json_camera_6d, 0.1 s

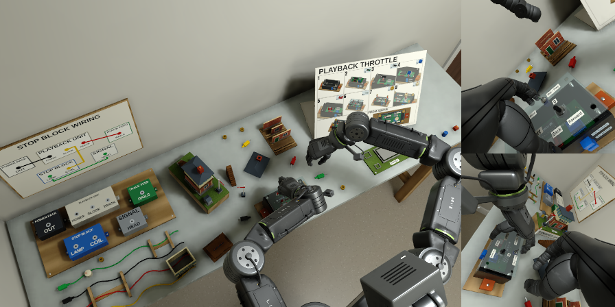R 275 31 1381, 0 49 87, -99 13 -7, 8, tips 13 25 104, 13 54 105, 5 36 63, -8 34 56, -17 33 50. L 199 137 1435, -3 47 88, 47 79 -40, 71, tips 13 2 104, 20 -82 105, 6 -82 105, -9 -36 47, -18 -35 43. Base. Camera 2256, 2 -49 -87
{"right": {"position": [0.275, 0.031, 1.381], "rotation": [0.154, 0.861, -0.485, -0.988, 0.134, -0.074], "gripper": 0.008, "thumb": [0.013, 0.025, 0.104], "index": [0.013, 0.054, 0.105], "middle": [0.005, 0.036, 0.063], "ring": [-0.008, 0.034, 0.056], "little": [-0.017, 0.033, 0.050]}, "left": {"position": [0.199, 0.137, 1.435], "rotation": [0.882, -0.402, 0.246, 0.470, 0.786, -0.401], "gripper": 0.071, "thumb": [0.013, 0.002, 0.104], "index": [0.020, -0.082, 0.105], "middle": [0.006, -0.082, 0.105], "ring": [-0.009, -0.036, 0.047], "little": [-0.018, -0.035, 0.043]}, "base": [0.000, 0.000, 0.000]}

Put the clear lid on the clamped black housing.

{"right": {"position": [0.275, 0.031, 1.381], "rotation": [0.154, 0.861, -0.484, -0.988, 0.135, -0.073], "gripper": 0.008, "thumb": [0.013, 0.025, 0.104], "index": [0.012, 0.054, 0.105], "middle": [0.005, 0.036, 0.062], "ring": [-0.008, 0.034, 0.055], "little": [-0.018, 0.032, 0.049]}, "left": {"position": [0.199, 0.139, 1.442], "rotation": [0.880, -0.403, 0.252, 0.474, 0.785, -0.400], "gripper": 0.056, "thumb": [0.014, -0.016, 0.105], "index": [0.020, -0.071, 0.106], "middle": [0.005, -0.075, 0.105], "ring": [-0.009, -0.035, 0.047], "little": [-0.018, -0.035, 0.043]}, "base": [0.000, 0.000, 0.000]}
